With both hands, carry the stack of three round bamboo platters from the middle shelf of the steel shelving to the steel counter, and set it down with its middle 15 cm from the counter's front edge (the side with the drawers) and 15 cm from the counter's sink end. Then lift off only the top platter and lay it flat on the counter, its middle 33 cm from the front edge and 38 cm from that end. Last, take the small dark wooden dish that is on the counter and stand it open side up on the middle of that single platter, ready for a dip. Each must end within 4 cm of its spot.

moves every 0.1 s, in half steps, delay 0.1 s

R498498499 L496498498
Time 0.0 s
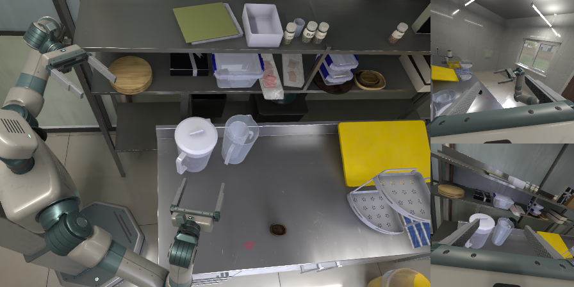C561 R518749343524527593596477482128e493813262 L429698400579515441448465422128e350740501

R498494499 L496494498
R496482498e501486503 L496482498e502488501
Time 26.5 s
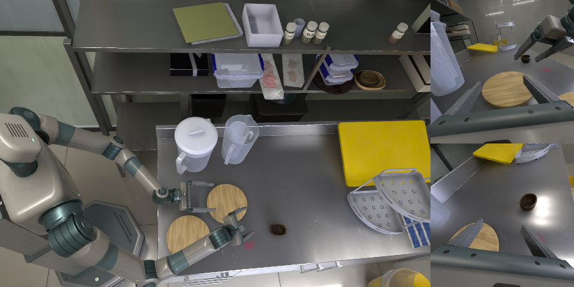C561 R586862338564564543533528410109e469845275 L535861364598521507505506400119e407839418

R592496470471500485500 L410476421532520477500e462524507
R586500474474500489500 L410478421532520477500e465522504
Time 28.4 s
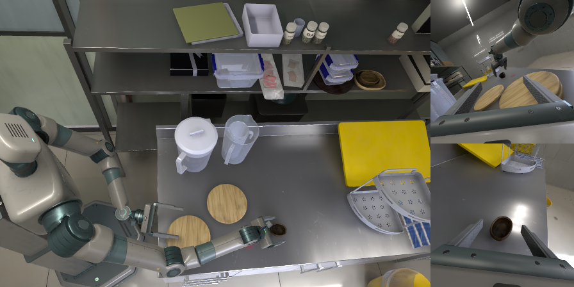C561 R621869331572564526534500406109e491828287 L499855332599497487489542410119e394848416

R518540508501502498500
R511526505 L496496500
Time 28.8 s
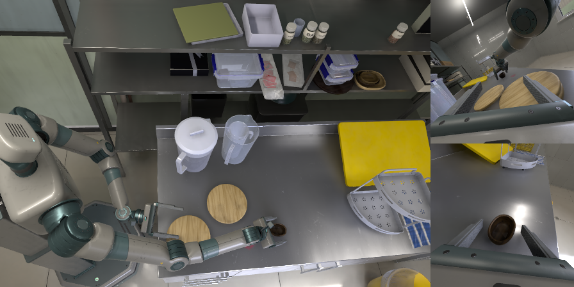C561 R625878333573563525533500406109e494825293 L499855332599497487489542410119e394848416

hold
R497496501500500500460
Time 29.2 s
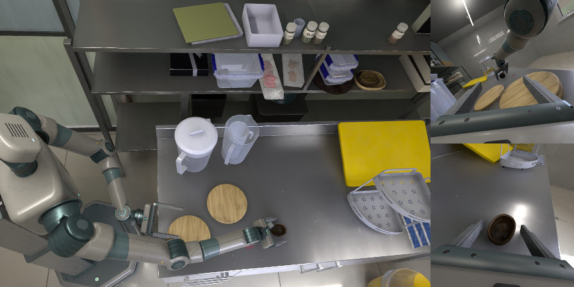C561 R625878332573563525533500406089e494825293 L499855332599497487489542410119e394848416

R496496500500500500460
R498496499500500500490
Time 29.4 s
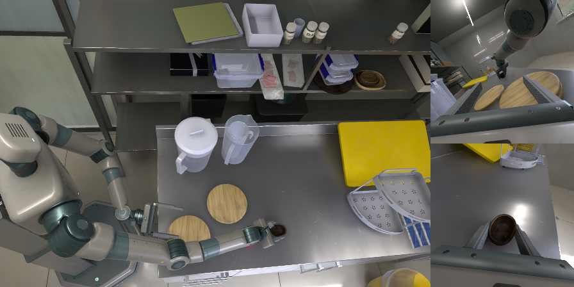C561 R625878333573563525533500406064e494825293 L499855332599497487489542410119e394848416

R498496499500500500490
R497496501501500498490
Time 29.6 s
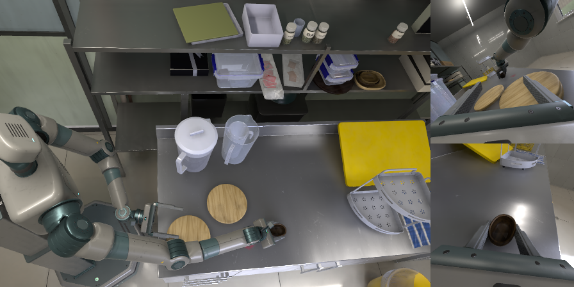C561 R625878332573564525533500406064e494825293 L499855332599497487489542410119e394848416

hold
R496496500
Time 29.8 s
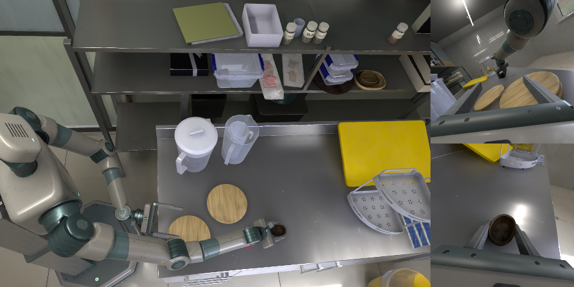C561 R625878332573563525533500406064e494825293 L499855332599497487489542410119e394848416

hold
hold
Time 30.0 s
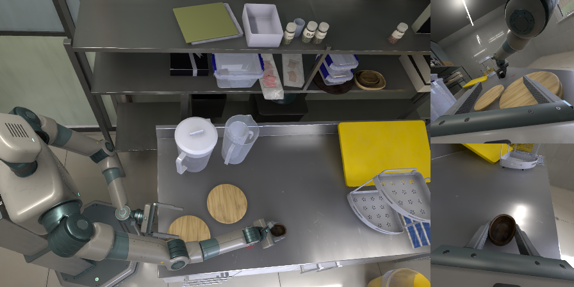C561 R625878332573563526533500406064e494825293 L499855332599497487489542410119e394848416

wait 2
R495486502
R489476504
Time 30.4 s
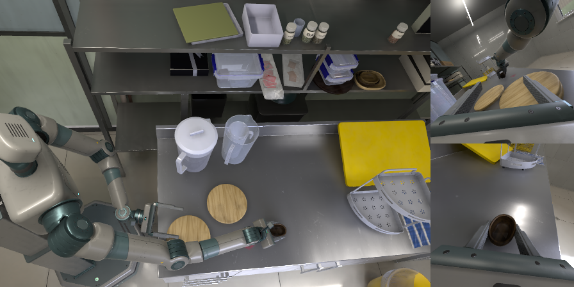C561 R625878332573563526533500406064e494825293 L499855332599497487489542410119e394848416

R472460514500496500500
R452452525500492500500
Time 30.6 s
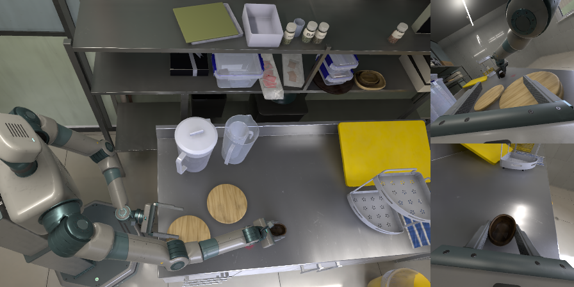C561 R625876333573563526533500406064e493826292 L499855332599497487489542410119e394848416

R427450538500486500500e460540472
R407456549500482500500
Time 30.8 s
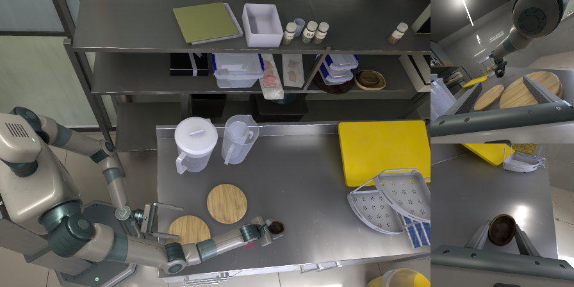C561 R620872335573563527535500406064e491828290 L499855332599497487489542410119e394848416

R394466558500478500500
R387474564500474500500
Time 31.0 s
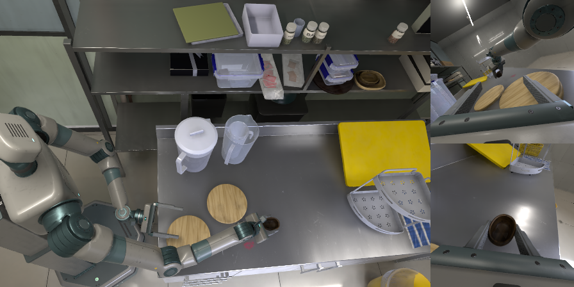C561 R612869339571563531540500408064e487832287 L499855332599497487489542410119e394848416

R384484565500470500500
R382490564500470500500
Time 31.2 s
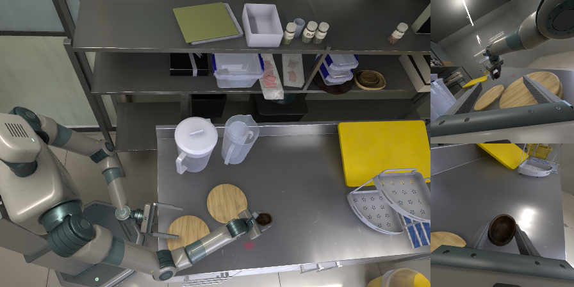C561 R602867345569563536547499412064e482836284 L499855332599497487489542410119e394848416

R381496563502470501500
R380502565502470501500
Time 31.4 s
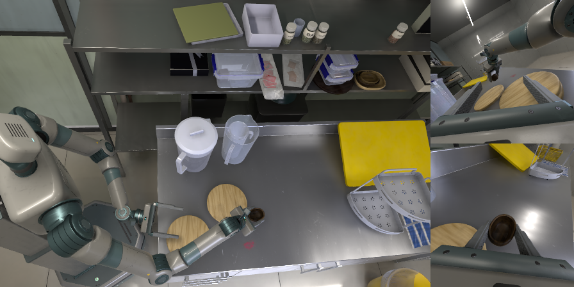C561 R593866350565563542555499416064e478839280 L499855332599497487489542410119e394848416

R382508564500472500500
R388512560500474500500
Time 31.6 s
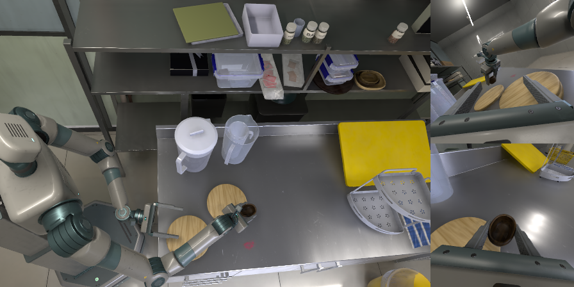C561 R582867356561563547562499421064e474842277 L499855332599497487489542410119e394848416

R400516554500478500500
R412520547502484501500
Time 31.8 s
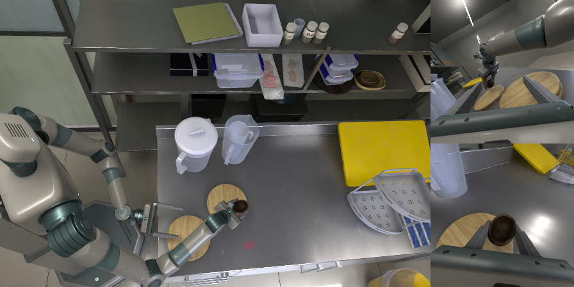C561 R573868361558563552567499426064e470844275 L499855332599497487489542410119e394848416

R430522535502488501500
R447524527500492500500
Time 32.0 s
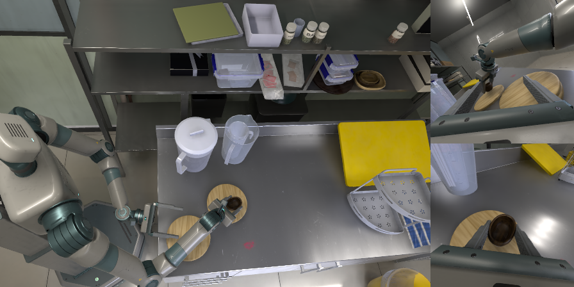C561 R566870365555563554570499429064e466846274 L499855332599497487489542410119e394848416

R467522516500494500500e482514507
R481518509e487510510
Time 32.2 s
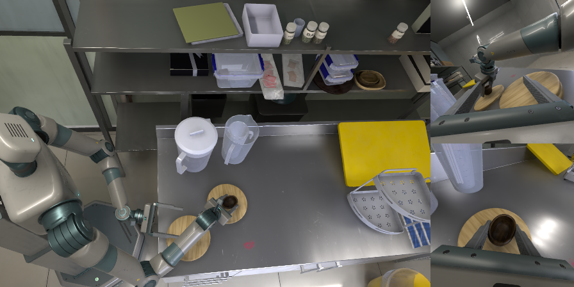C561 R561872367554563556572499431064e464847273 L499855332599497487489542410119e394848416

R491510505e495504507
hold
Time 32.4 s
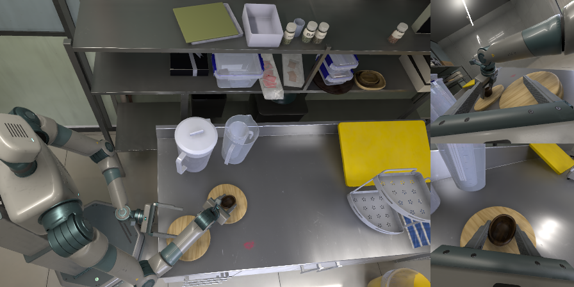C561 R560874367553563556573500431064e462848274 L499855332599497487489542410119e394848416

hold
R498498499
hold
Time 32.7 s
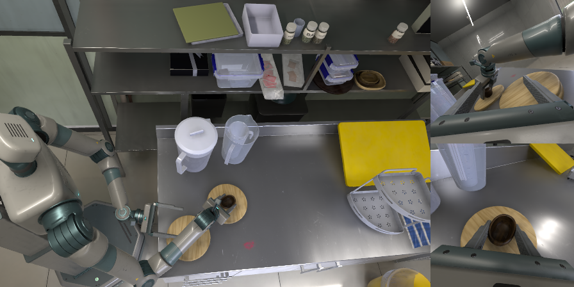C561 R560874368553563556573500431064e462848274 L499855332599497487489542410119e394848416

R498498499500500500535
hold
R498494499
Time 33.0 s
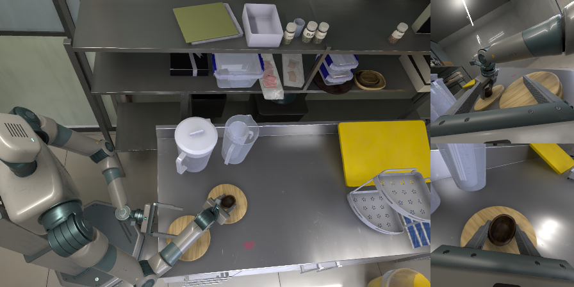C561 R560874368553563556573500431075e462848274 L499855332599497487489542410119e394848416

R496482498
R493468495
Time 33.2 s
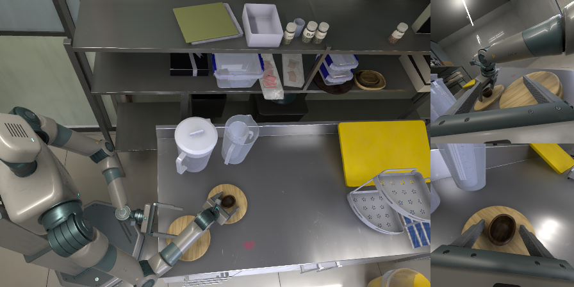C561 R560874367553563556573500431099e462848274 L499855332599497487489542410119e394848416

R487442490
R480420485
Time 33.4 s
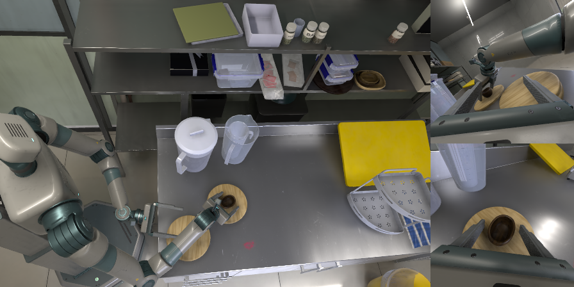C561 R560872367553563556573500431099e462848274 L499855332599497487489542410119e394848416

R477402479
R474396475
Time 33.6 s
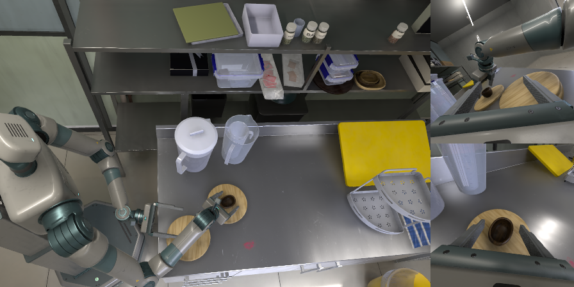C561 R558864365553563556573500431099e464846271 L499855332599497487489542410119e394848416

R474402475
R475416478
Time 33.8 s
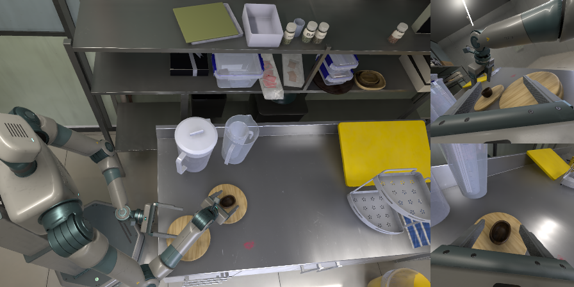C561 R557857364553563556573500431099e465845269 L499855332599497487489542410119e394848416

R479436482
R486456487
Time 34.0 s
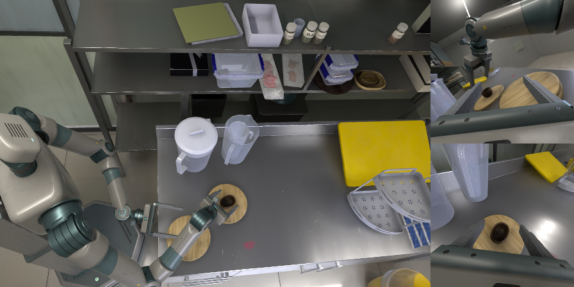C561 R555849362553563556573500431099e467844267 L499855332599497487489542410119e394848416

R490476493
R495488498
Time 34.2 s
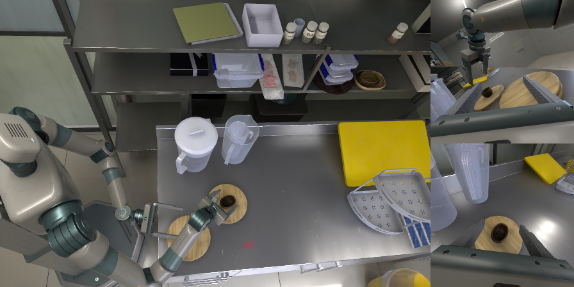C561 R553845360553563556573500431099e468843266 L499855332599497487489542410119e394848416

hold
hold
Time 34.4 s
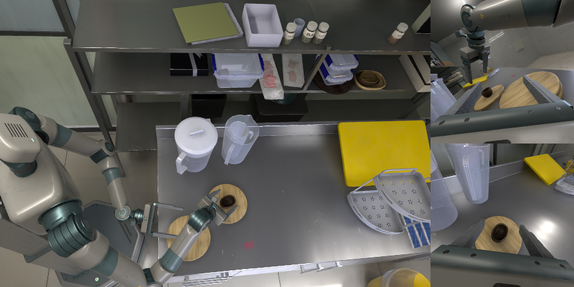C561 R553844360553563556573500431099e468842266 L499855332599497487489542410119e394848416

R497498501
hold
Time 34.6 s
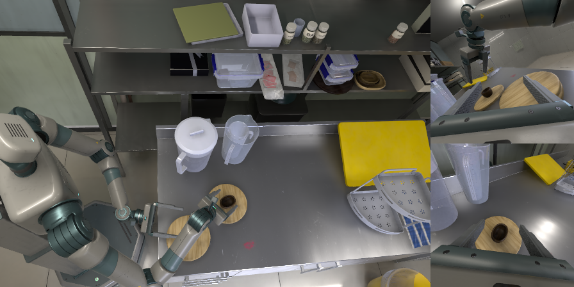C561 R553844360553563556573500431099e468842266 L499855332599497487489542410119e394848416

hold
hold
